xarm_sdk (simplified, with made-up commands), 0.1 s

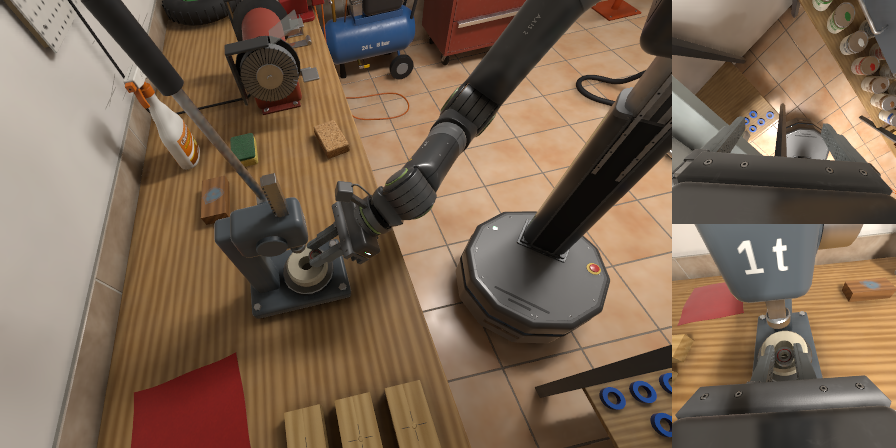R 652 -470 95, 58 -58 -57, -71 -70 0, 27. L 641 234 102, 0 0 -100, 0 -100 0, 110. Camera 839 -229 640, -40 -38 -84, -55 83 -11
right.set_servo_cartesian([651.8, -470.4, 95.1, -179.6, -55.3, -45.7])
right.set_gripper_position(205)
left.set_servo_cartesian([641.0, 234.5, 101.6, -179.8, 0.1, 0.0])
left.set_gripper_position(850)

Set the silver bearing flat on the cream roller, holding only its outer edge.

right.set_servo_cartesian([652.0, -470.2, 95.0, -179.5, -55.3, -45.7])
right.set_gripper_position(0)
left.set_servo_cartesian([640.9, 234.3, 101.6, -179.8, 0.0, 0.0])
